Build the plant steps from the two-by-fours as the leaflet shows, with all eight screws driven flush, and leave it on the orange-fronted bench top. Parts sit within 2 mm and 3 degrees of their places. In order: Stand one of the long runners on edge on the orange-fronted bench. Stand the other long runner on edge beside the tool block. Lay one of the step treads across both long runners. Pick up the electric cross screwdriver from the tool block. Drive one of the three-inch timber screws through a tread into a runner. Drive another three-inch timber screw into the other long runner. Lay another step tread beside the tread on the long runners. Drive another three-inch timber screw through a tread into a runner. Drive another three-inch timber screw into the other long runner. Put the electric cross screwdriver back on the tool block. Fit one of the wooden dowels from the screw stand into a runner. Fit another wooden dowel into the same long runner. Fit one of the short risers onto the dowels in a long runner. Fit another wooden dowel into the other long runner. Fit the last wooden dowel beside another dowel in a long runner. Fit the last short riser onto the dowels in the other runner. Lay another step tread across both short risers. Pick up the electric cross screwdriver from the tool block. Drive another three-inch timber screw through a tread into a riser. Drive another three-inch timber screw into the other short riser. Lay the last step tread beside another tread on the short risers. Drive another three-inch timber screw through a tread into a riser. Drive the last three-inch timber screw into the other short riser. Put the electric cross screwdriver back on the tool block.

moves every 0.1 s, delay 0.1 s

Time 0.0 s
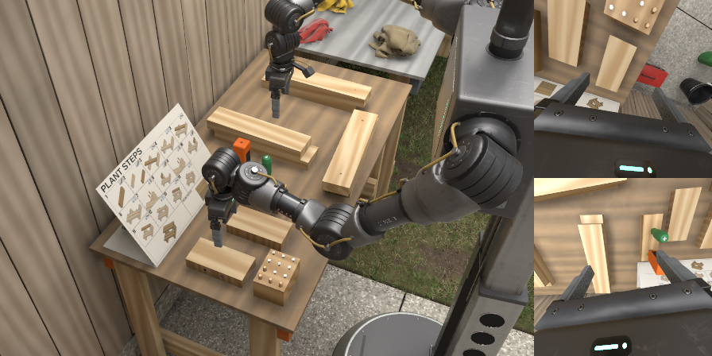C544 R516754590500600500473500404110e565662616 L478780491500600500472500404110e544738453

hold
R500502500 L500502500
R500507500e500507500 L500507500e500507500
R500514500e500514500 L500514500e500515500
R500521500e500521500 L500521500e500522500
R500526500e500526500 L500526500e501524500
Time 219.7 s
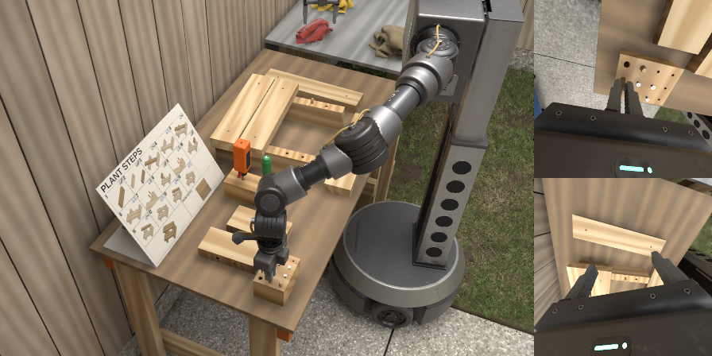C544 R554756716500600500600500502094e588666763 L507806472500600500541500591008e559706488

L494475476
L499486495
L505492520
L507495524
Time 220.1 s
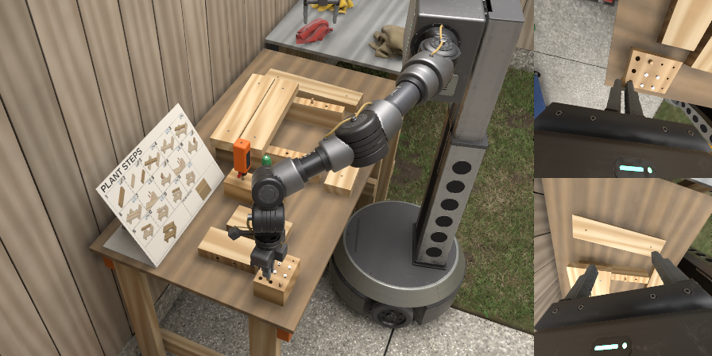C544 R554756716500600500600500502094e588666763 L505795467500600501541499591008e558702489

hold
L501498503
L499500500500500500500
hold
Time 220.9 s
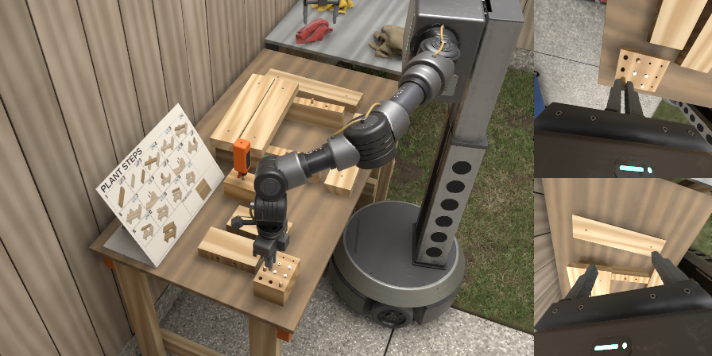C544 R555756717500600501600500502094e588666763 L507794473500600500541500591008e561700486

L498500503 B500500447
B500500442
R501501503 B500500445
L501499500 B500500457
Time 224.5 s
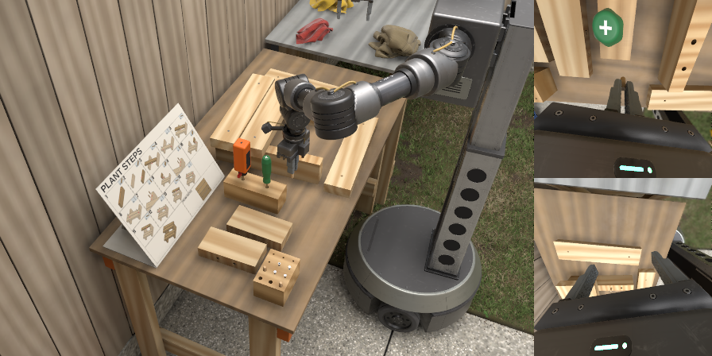C544 R586756723500600500599500486094e626666764 L526794563500600500555501583008e542699511

L526499572e469502565
L526500572e473503570
L525499573e478494578
L525500572e484493580
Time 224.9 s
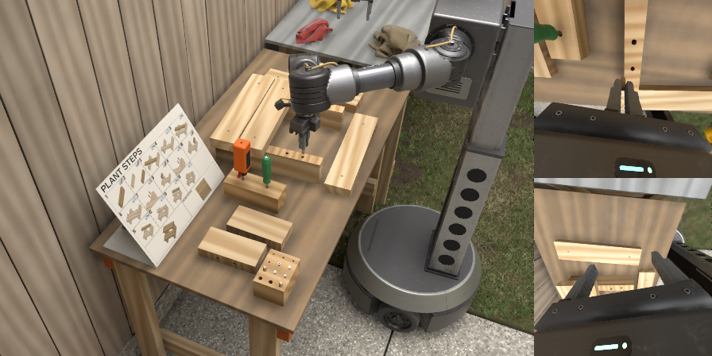C544 R585756723500600500599500486094e626666764 L536794591500600500555500583008e530700537

L524499572e491493581
L525500572
L525499572
L525500571
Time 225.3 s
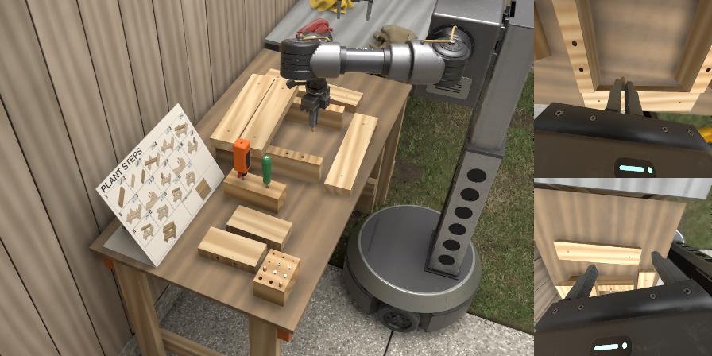C544 R585756724500600500599500486094e626665764 L545794619500600499555500583008e526698568

L525500570
L524501567
L521502560
L518505551e521503549
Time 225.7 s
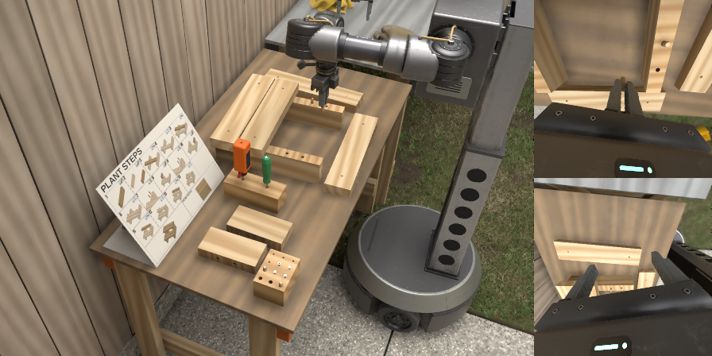C544 R585756724500600500599500486094e626666764 L555794646500600499555501583008e532701596

L512512534e516508534
L506518519
L502514507
hold
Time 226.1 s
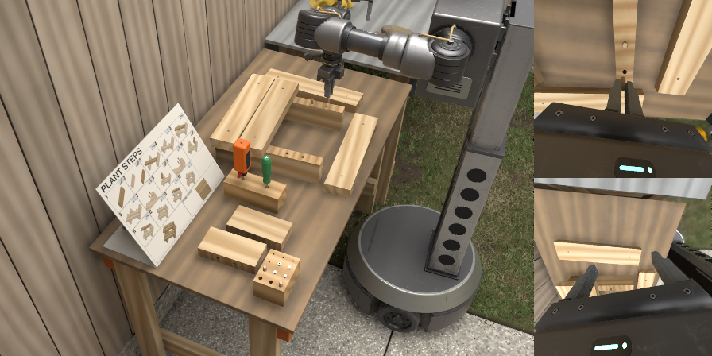C544 R586756724500600500599500486094e626666764 L561798661500600499555500583008e539704611

L500501500
hold
hold
hold
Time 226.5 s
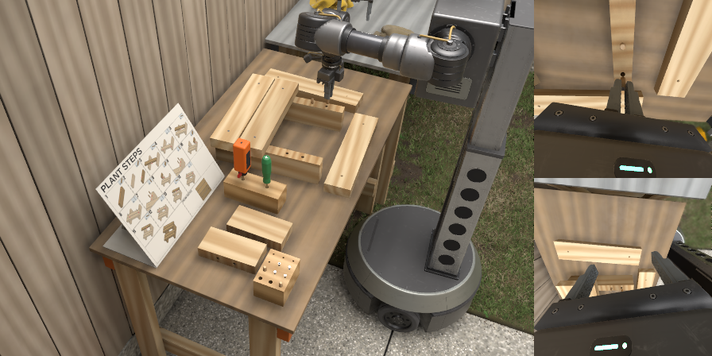C544 R585756723500600500599500486094e626666764 L561800661500600500555500583008e539705611

hold
hold
L498505500
L497511500
L497515500
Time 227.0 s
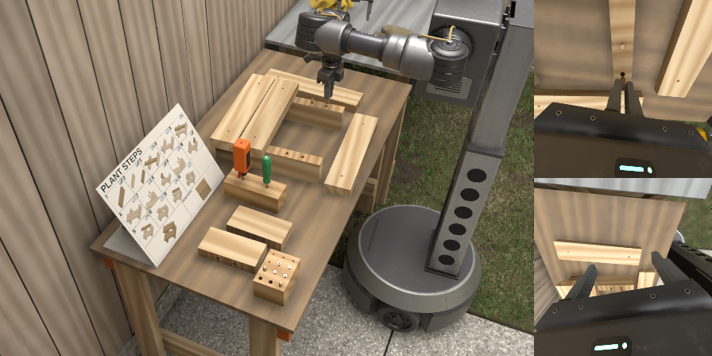C544 R586756724500600500599500486094e626666764 L560800662500600500555500583008e539705611

L498515500
L499509500
hold
L500505500
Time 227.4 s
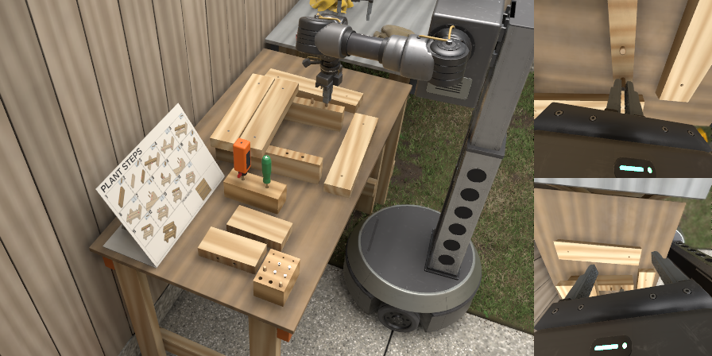C544 R586756723500600500599500486094e626666764 L560804662500600500555500583008e539708611

hold
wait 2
L499500500
hold
hold
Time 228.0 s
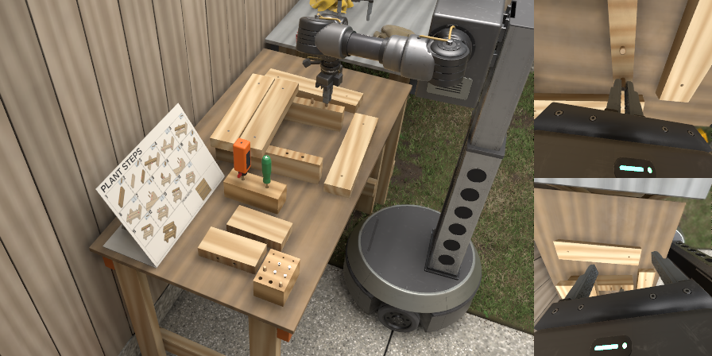C544 R586756723500600500599500486094e626666764 L560804662500600500555500583008e539709611

hold
L500500500500500500511
hold
hold
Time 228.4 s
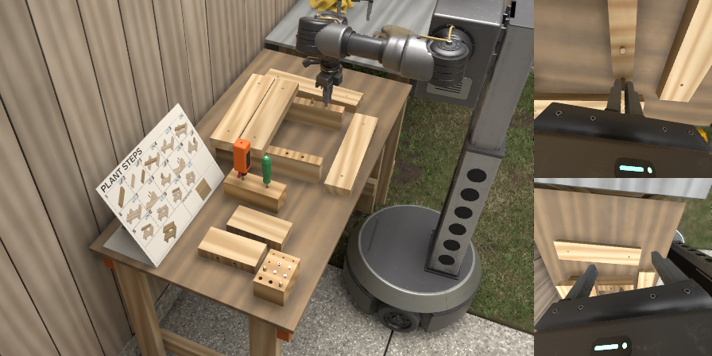C544 R586756723500600500599500486094e626666764 L560804662500600500555500583012e539709611

L500500500
L500496500
L500485499
L500478499
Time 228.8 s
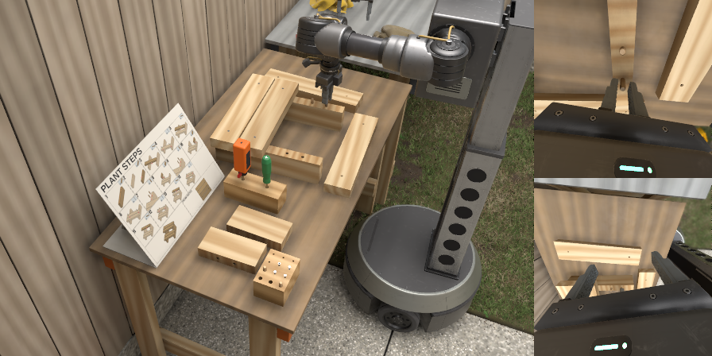C544 R585756724500600500599500486094e626666764 L560804662500600500555500583019e539708612

L500483499
hold
L501499500500500500500
L500500500500500500481
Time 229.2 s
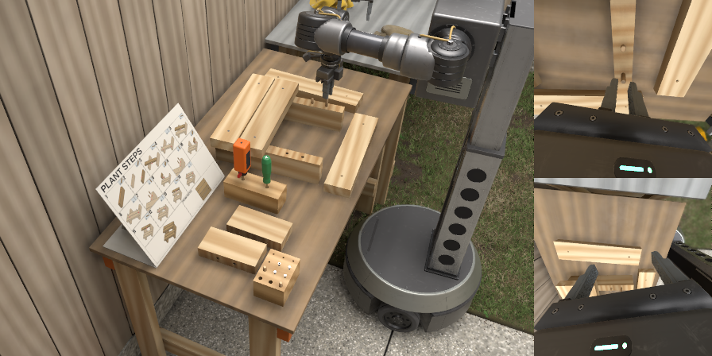C544 R586756724500600500599500486094e626666764 L560798661500600500555500583019e539704611

hold
hold
hold
hold
L500505500
